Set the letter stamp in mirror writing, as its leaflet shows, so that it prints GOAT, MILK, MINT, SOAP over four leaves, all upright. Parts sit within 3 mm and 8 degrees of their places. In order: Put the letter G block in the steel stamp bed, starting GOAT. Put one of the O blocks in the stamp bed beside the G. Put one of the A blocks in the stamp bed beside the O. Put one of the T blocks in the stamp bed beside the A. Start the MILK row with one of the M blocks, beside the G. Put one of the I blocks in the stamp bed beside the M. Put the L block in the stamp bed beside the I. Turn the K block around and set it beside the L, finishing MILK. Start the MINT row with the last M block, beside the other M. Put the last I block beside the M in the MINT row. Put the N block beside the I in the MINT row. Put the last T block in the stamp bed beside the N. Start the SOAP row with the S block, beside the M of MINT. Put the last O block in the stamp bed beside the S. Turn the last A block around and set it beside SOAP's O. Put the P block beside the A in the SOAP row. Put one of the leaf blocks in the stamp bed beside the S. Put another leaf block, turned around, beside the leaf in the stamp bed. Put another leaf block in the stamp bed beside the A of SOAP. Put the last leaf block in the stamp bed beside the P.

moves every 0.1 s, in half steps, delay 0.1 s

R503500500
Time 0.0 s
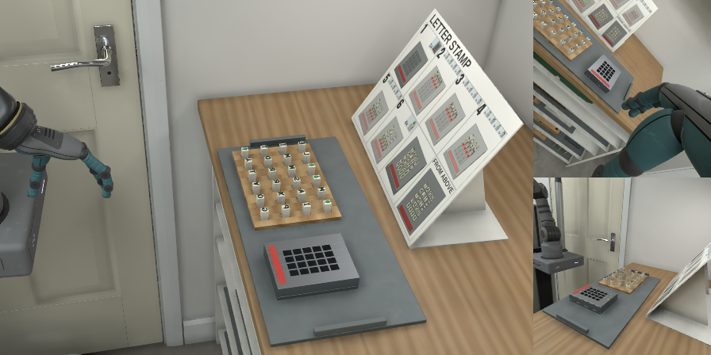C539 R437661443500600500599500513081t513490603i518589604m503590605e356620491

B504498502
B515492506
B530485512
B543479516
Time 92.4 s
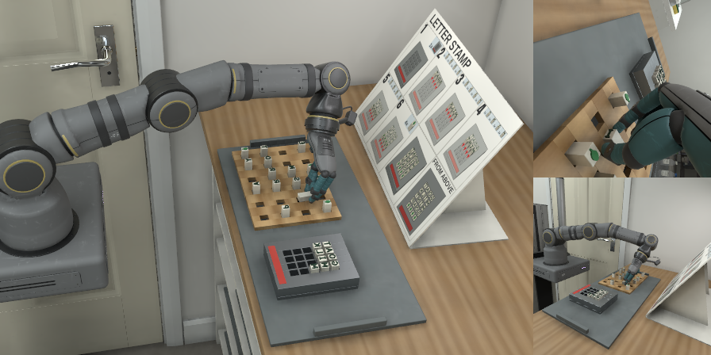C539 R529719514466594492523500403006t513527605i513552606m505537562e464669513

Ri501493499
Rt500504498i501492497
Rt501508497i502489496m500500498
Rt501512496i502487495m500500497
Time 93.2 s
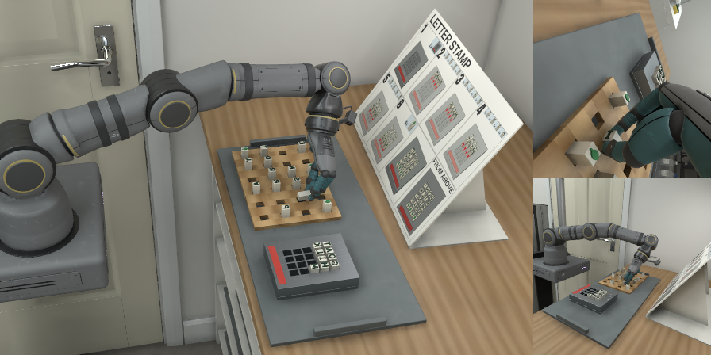C539 R529718514466594492523500403003t513528604i513549606m505537559e464669513

R500430497t500505499i501494498m500500497
R496446496502500490500
R489466494504500480500t501506498m500500499
R479482489507500466500
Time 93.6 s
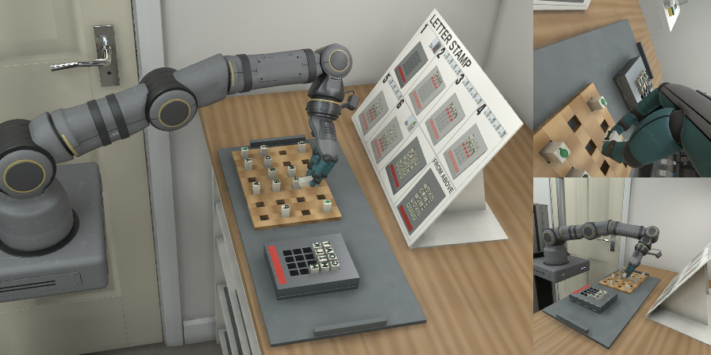C539 R529710514467594492523500403004t512527605i513549606m505537556e463667513

R469490488510500455500t501508498i501493498
R464492484513500444500t501509498i501492498
R460494483514500438500t501510497i502490497m500500499
R455498481515502434500t501511497i502489496m500501498
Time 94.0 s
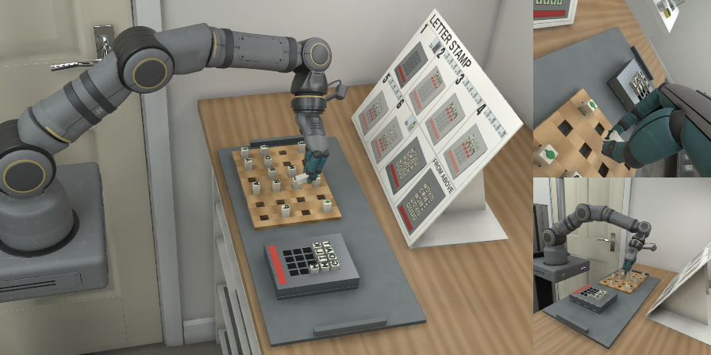C539 R526707512492600497523499403003t513528604i513549606m505537556e449639507

R455500481515502434500i502488496
R455502481517500433500t501512496i502487495m500501498
R457502483515500434500t501510497i501489496
R457504483514500433500t501507498i501493498
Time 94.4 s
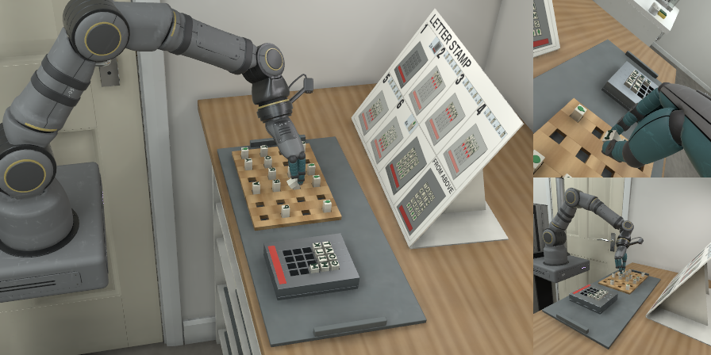C539 R521707510524597504522499402003t513528604i513549606m505538554e437629504

R458506484515502434500t501505498i501494498m500499501
R460508483515502434500t501506498m500499502
R460510483517502433500
R462512483517500433500m500500502
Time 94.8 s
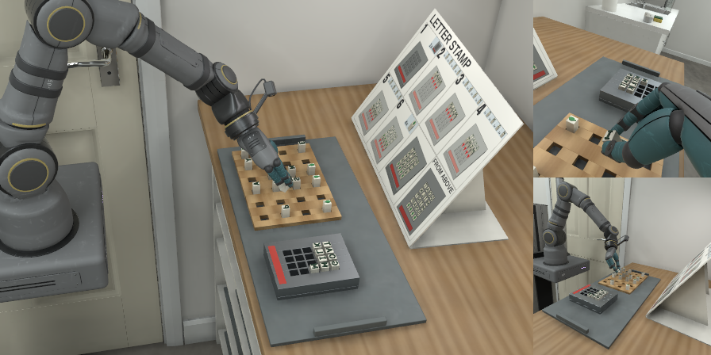C539 R515707507560579512521499402004t513527604i513549606m506537554e424622501

R464512484515500431500
R467510487515500437500
R472510490515500443500
R478508493512498454500
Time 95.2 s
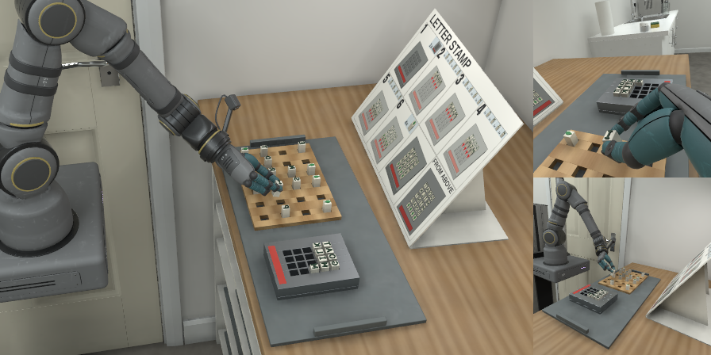C539 R510708505584552517521499402004t513527604i513549606m506537556e425623503

R485508495510498466500
R492524497505500479500
R497548497e545532543
R500550497
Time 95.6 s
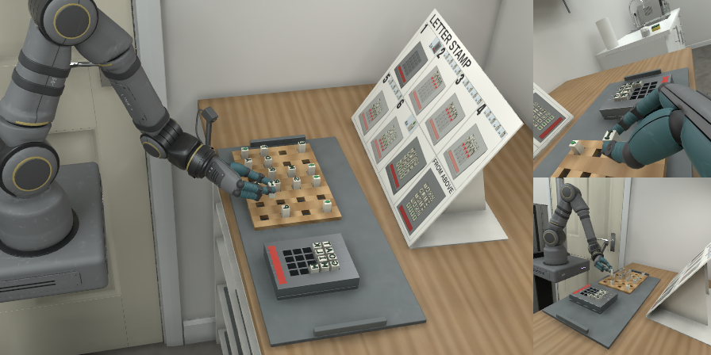C539 R508710504591535520521500402004t513527604i513549606m506537556e430626507

R501536499
hold
hold
hold
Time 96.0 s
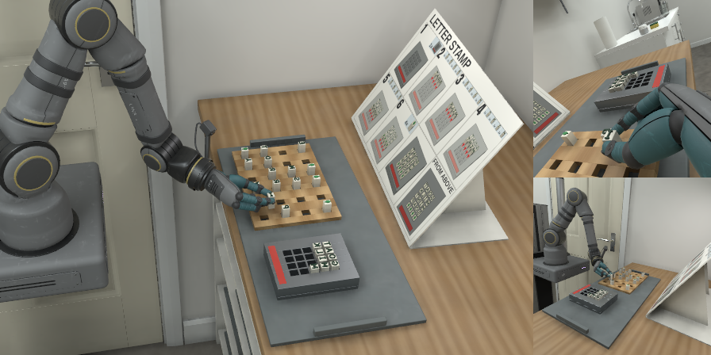C539 R508715504592534519521500402004t513527604i513549606m506537556e433629511

hold
R501504499
R501508499
R501510499
R501508499
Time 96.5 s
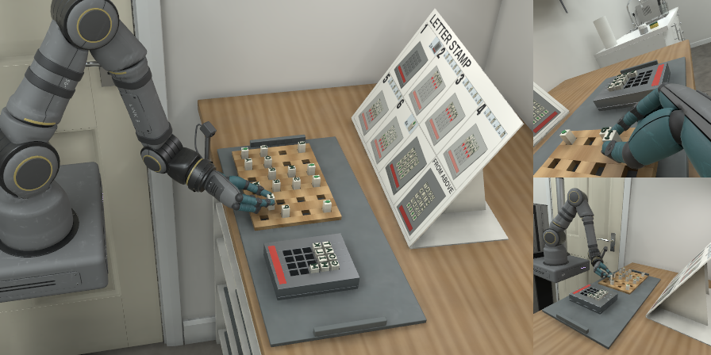C539 R508716504592534519521500402004t513527604i513549606m506537556e434629511

hold
hold
hold
Rt500505499i500495499
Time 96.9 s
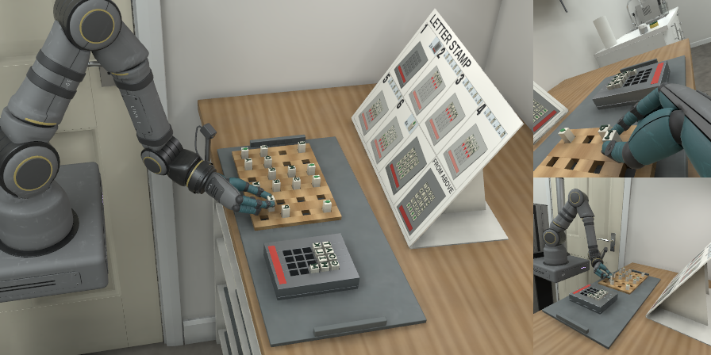C539 R508717504592534519521500402004t513527604i513549606m506537556e435630512

Rt500502500i500498500
Rt500499500i500501500
Rt500498500
Rt500498500i500502500
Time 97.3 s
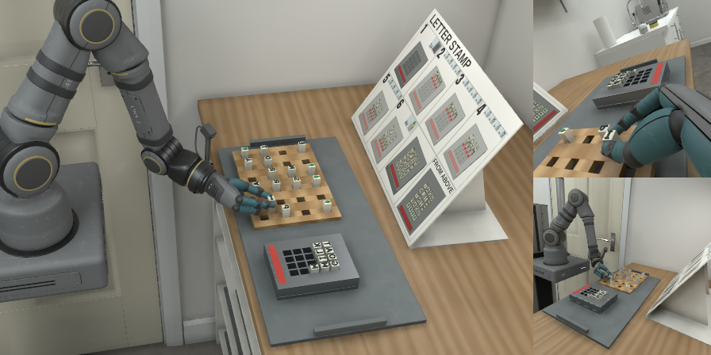C539 R508717504592534519521500402006t513526605i513550606m506537556e435630512

Rt500497500i500502500
Rt500495500i500507500m500500501
Rt500492500i500510499m500500502
Rt500494500
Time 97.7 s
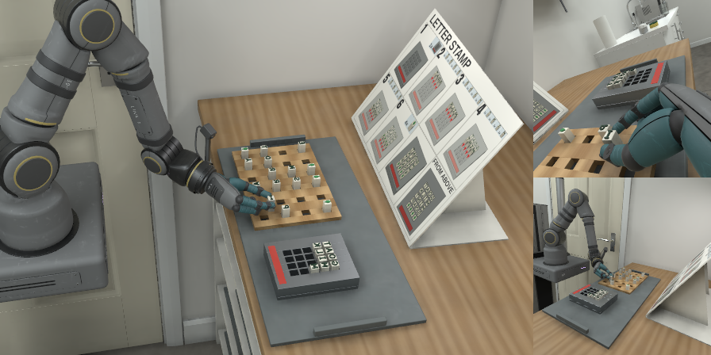C539 R508717504592534519521500402013t513521605i513556606m506537557e435630512

Rt500497500m500500502
Ri500502500m500499504
hold
Rm500499503
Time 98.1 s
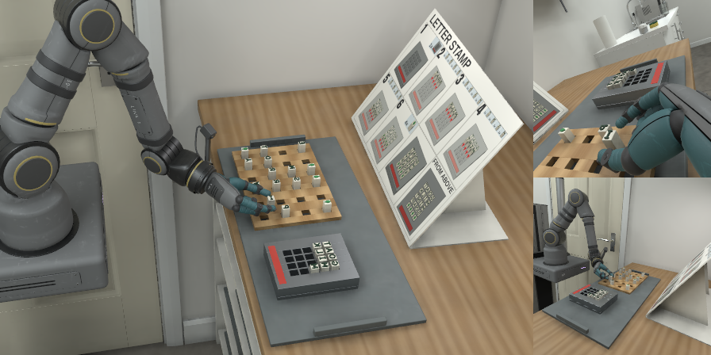C539 R508717504592534519521500402018t513518605i513561605m506537560e435630512

R500498500500498508500
R503494500496498520500
R504488499493500534500
R504484499491500544500
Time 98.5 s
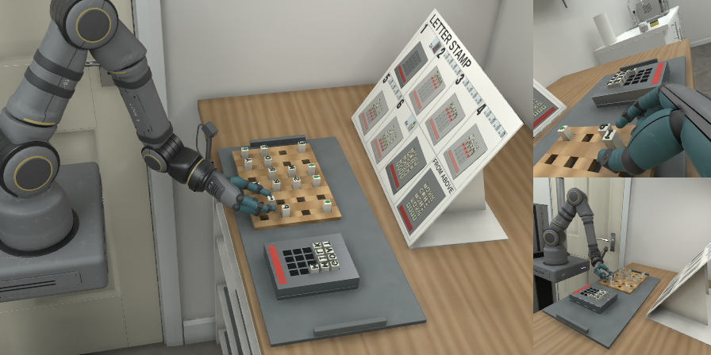C539 R508716504589542519521500402018t513518605i513561605m506536562e432628509

R506482500488500552500
R507482502489500556500
R507482502489500559500
R508482503489500562500
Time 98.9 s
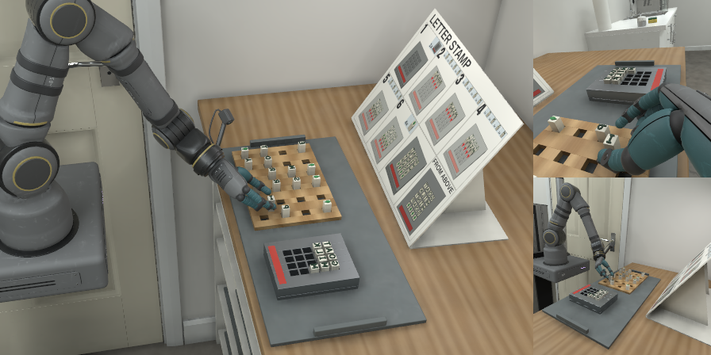C539 R509715504574566515520499402018t513518605i513561605m506536562e425623503

R510482505489498562500
R510484505489498562500
R510486505489498562500
R508488503489498562500
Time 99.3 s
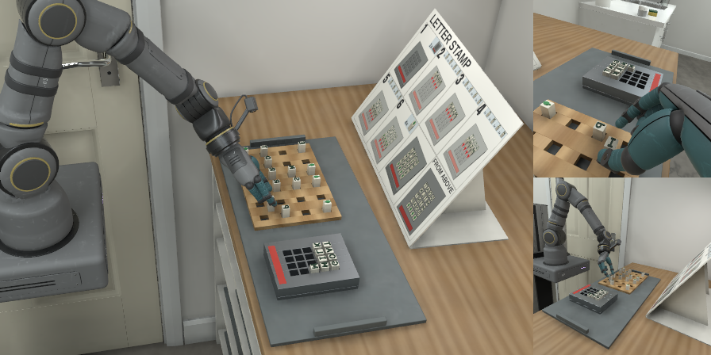C539 R509713504549587510520500402018t513518605i513561605m506536562e425622501

R508490503488498563500
R508492503488498560500
R508494503489498556500
R507496502491498549500
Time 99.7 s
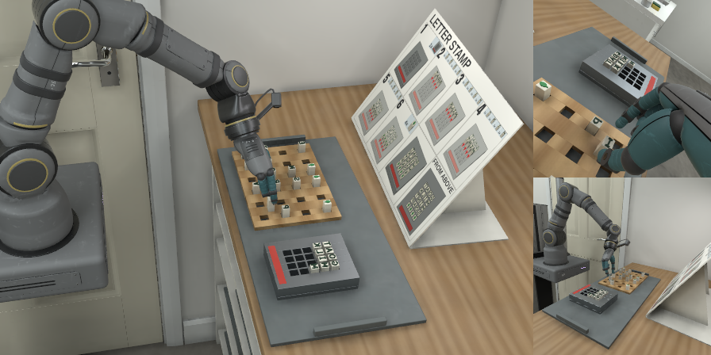C539 R510711505519598504521499402018t513518605i513561605m506536562e431625502

R506498503493500539500
R503498500496500528500
hold
hold
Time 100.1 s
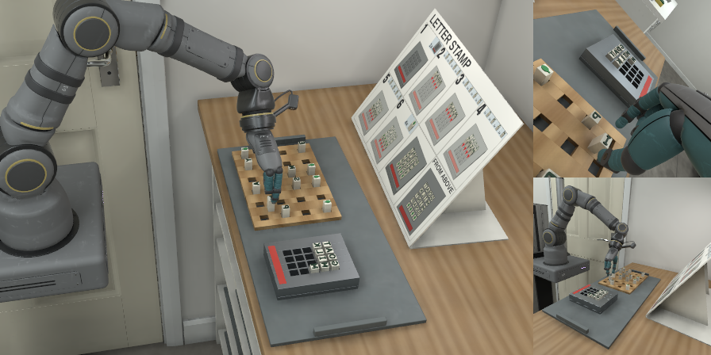C539 R509711505501600500521500402018t513518605i513561605m506536562e436628503

R501500499
R501500499499500501500
hold
hold
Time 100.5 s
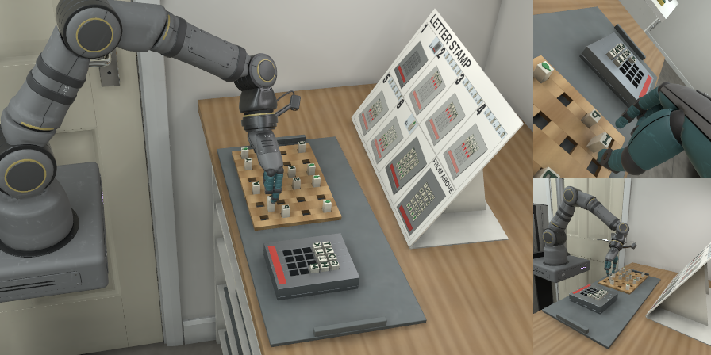C539 R510711505500600500521500402018t513518605i513561605m506536562e437628504

hold
hold
Re505500487
Re511500474
Re517502460
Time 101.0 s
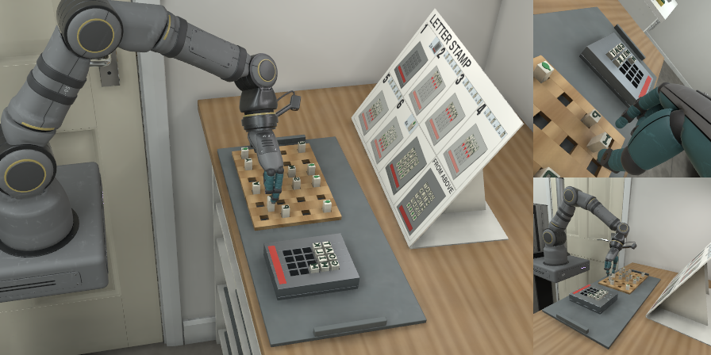C539 R509711505500600500521500402018t513518605i513561605m506536562e438628502

Re520504451
Re522508447
Re523510446
Re525514444
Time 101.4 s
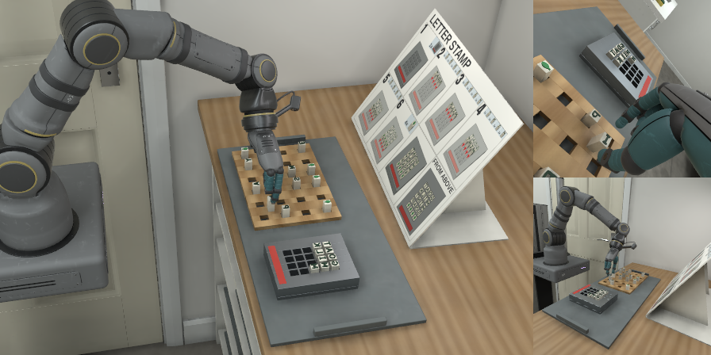C539 R509711505500600500521500402018t513518605i513561605m506536562e441629495

Re528518442
Re529524437
Re532530435
Re534536433
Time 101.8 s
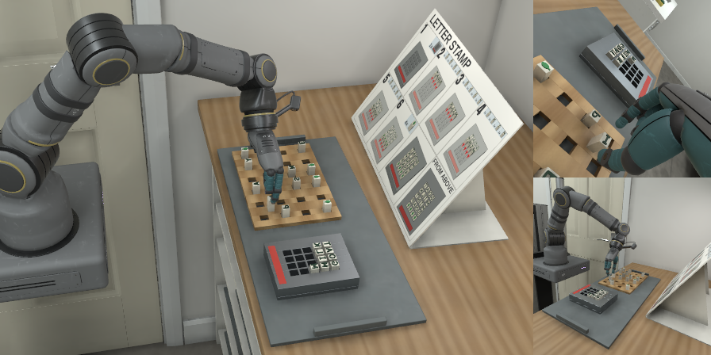C539 R509711505500600500521500402018t513518605i513561605m506536562e445633486

Re537544431
Rt500502500i500498500e538552432
R503508500t500505500i500495500
R503516497e524536470
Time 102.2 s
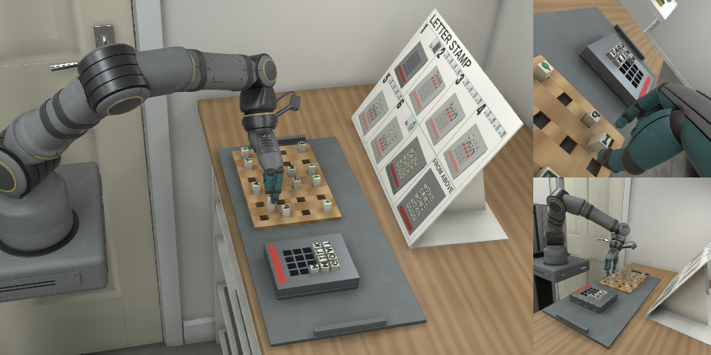C539 R510711505500600500521500402016t513520605i513560606m506536562e451640476

R504520499t500505500i500495500
R501518499t500504500i500495500
R501512499t500504500i500495500
Rt500504500i500494500
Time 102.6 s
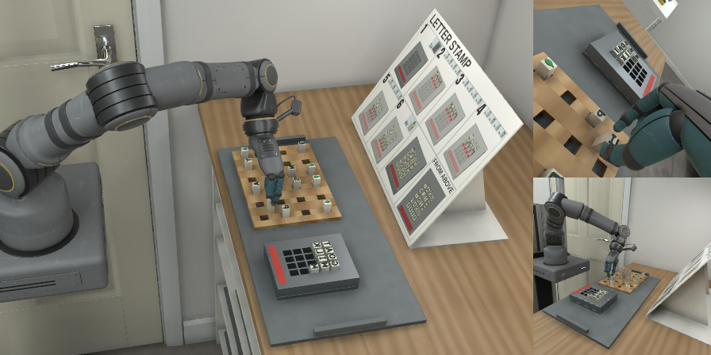C539 R510714505500600500521500402007t513525605i513554606m506536562e453643474

Rt499504500i500494500
Rt499504500i500494500
Rt500502499i500497499
R500498500t501506498i501494497m500500499
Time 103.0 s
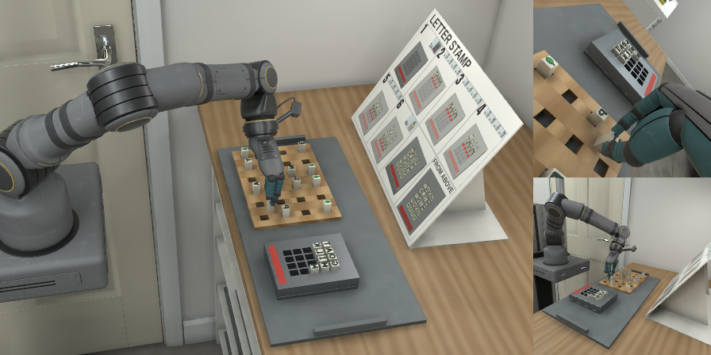C539 R510715505500600500521500402004t512527605i513550606m506536562e453643474

R500488500t502510497i502490496m500500497
R500476500t502511496i502490496
R503458492t501511497i502490497m500500497
R506446486m500500497
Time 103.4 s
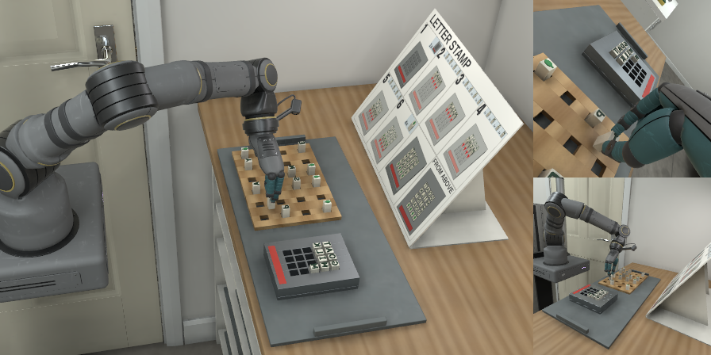C539 R510712505500600500521500402002t513528604i514549605m506536559e452642474

R511450474500486500500
R516464464500470500500i501489496m500500497
R522478450500448500500
R525484439500430500500e441476440
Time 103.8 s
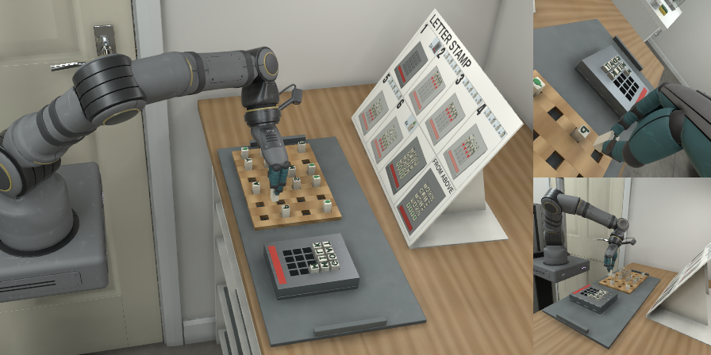C539 R512705500500600500533500406002t513528604i513549605m506536556e447638471

R528488430500420500500m500500498e433480428
R530490426500414500500e429490421
R531492425501412499500
R531494425501412499500m500501499
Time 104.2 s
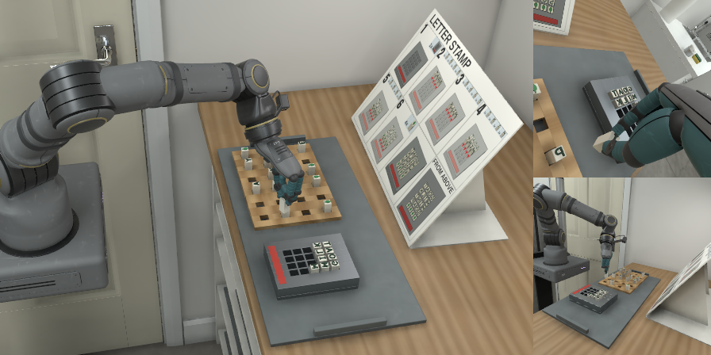C539 R516704491499600500566500425002t513528604i513549605m506536554e440636462

R531498425501412499500
R532500426499412499500
R532504426499412499500
R532506426500414497500
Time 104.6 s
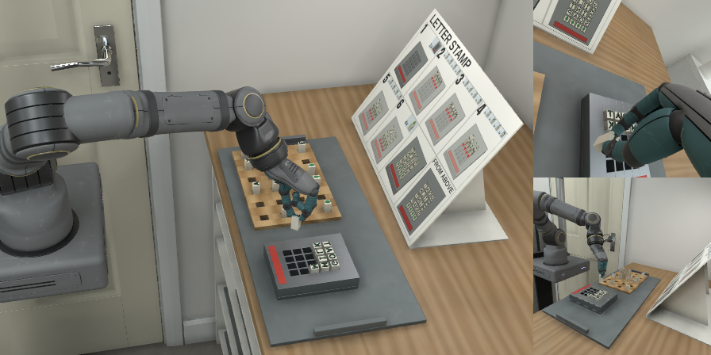C539 R522704478499600500595501468003t513528604i513549605m506537553e429641447

R530510429500420497500e480596417
R526510437500428497500e491598429
R520510451500444497500
R514510465500460500500
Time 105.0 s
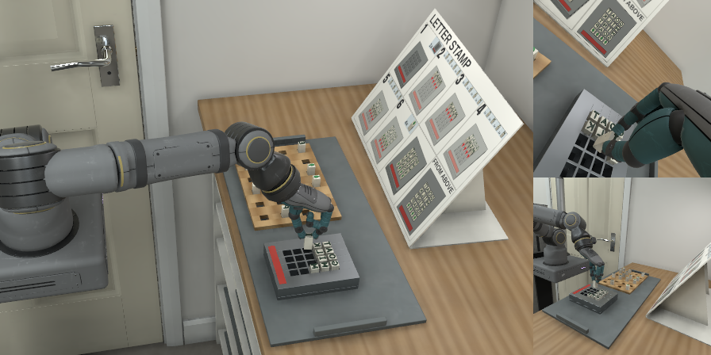C539 R526705468500600500600500508003t513528604i513549605m506537553e427654435

R509516481500476500500
R506522492
R503520497
hold
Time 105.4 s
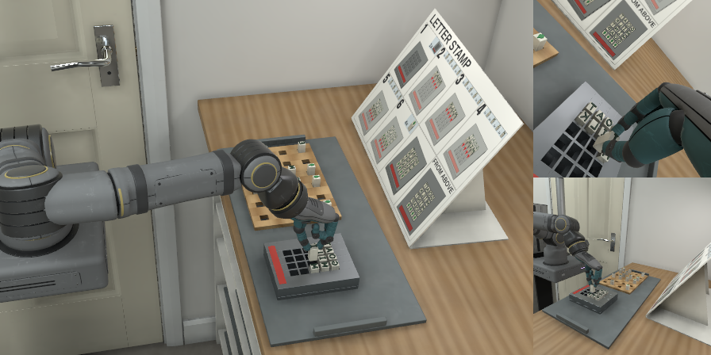C539 R527708465500600500598500518003t513528604i513549605m506537553e427659433

hold
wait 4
R500500503
hold
hold
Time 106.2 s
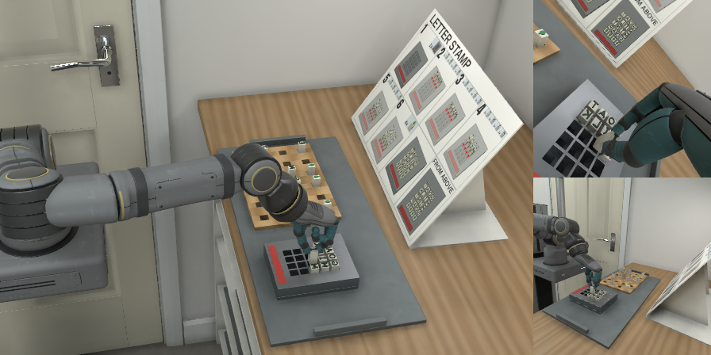C539 R527709465500600500598500518003t513528604i513549605m506537553e428659433

hold
hold
R500504500
R501508499
R503512500t502511496i502490496m500501499
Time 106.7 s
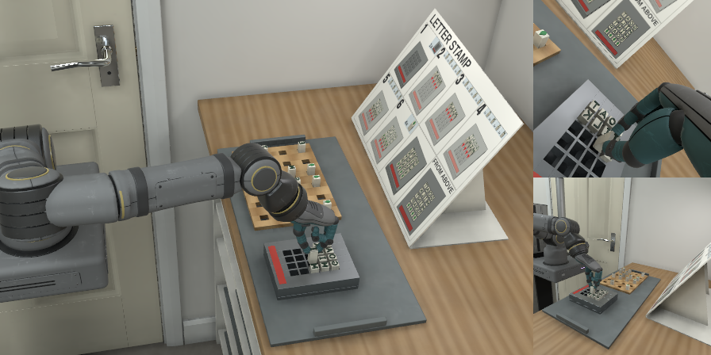C539 R527709465500600500598500518003t513528604i513549605m506537553e428659433

R501514501
R501514501
R500514500
hold
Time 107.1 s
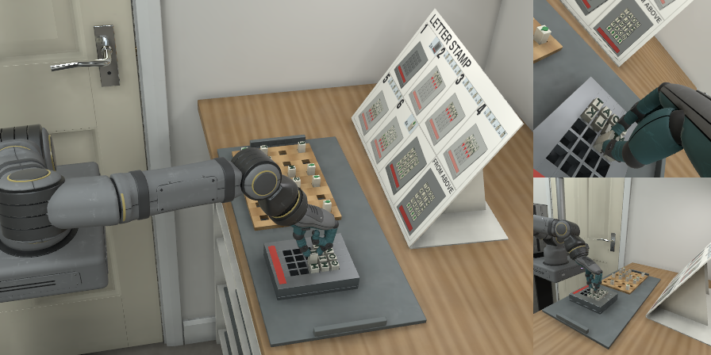C539 R527711466500600500598500518003t514528604i514549605m506538553e428660433

hold
hold
hold
R501502501t501508498i501492498
R501504501t500503499i500497499
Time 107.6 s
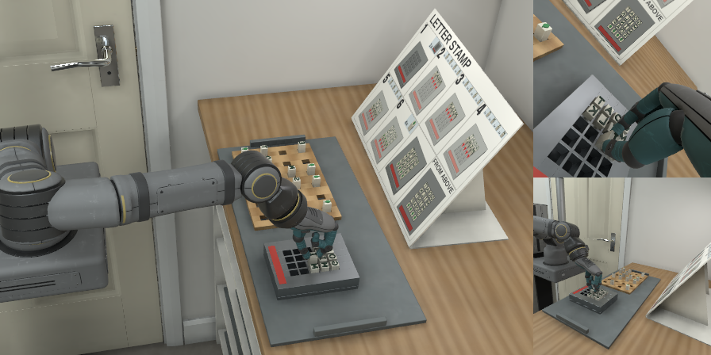C539 R527712465500600500598500518003t514528604i514549605m506538553e428660433

Rt500499500i500501500
Rt500499500
Rt500498500i500502500
R500500500t500498500i500503500
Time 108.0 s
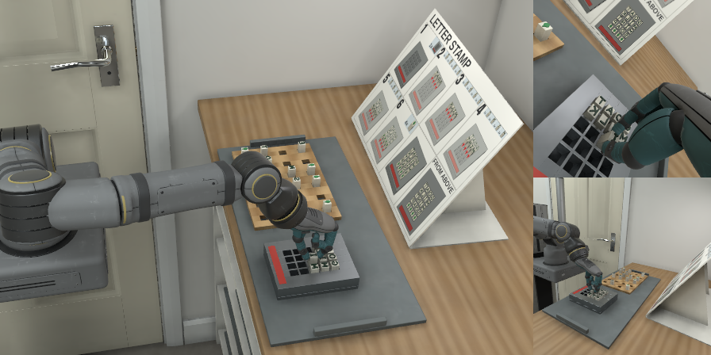C539 R527712466500600500598500518005t513527604i514550605m506538553e428660433

R500492500t500494500i500507500m500500501
R500482503t500492500i500511500m500499505
R499480520t500494500i499509500
R496482542i499505500m500500505
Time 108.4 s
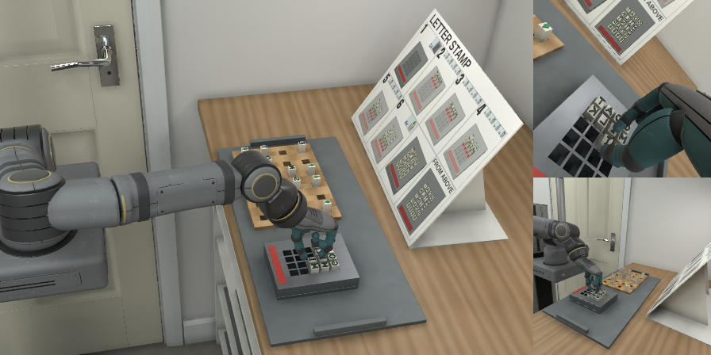C539 R527711466500600500598500518015t513520604i514558605m506538555e428660433

R494488573i499501500m499500505
R492490597500498500500
R490492616i500499500m500499504
R488494626
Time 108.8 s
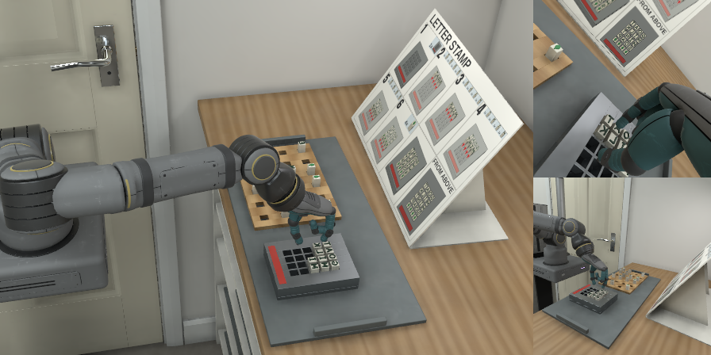C539 R526709476500600500598500519018t513518604i513561605m505537561e431655436

R488498631500498500500
R488502634
R488506634e552480550
R487510633500498500500
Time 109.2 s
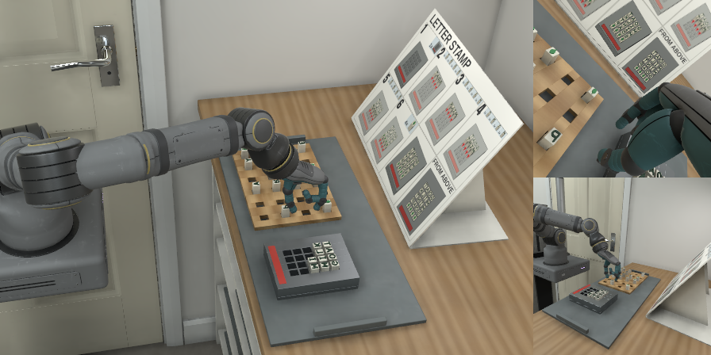C539 R524709497500600500598500520018t513518604i513561605m506537562e438650444

R487514633
R488516631
R488518623500498500500
R490518607
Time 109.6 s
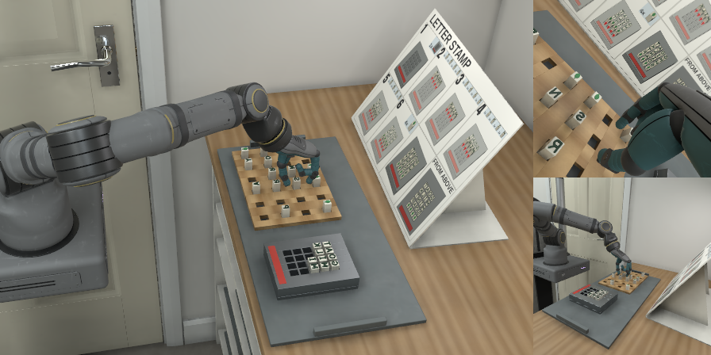C539 R522711517500600500598500520018t513518604i513561605m506537562e446648454

R491514582
R495510556
R496506531
hold
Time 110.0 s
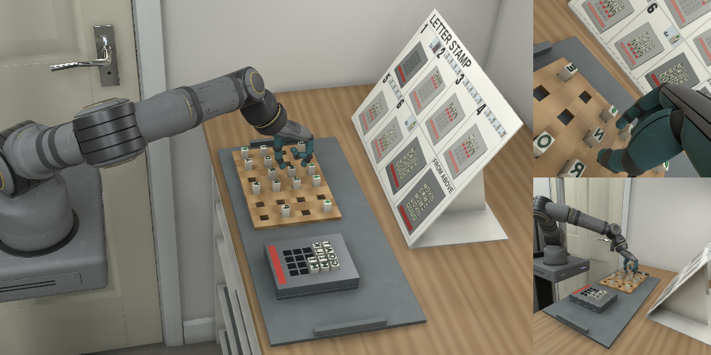C539 R520713530500600499598500521018t513518604i513561605m506537562e451648460

hold
hold
hold
R500508500t500504500i500495500
R501518501e507512496
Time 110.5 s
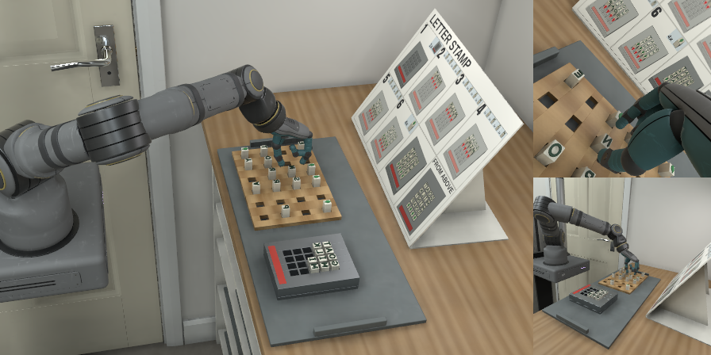C539 R520714531500600500598500521017t513519604i513560605m506537562e451648461

R501522501t500504500
R501520499t499504500i500495500
Ri500495500
Rt499503500i500495500
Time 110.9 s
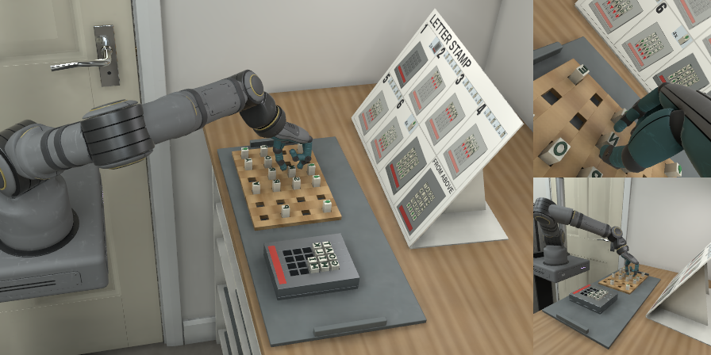C539 R520717531500600500598500521010t513523604i513555605m506537562e453650461

Rt500503500i500495500
Rt500504500i500495500
Ri501495500
R500498500t501500500i500498499
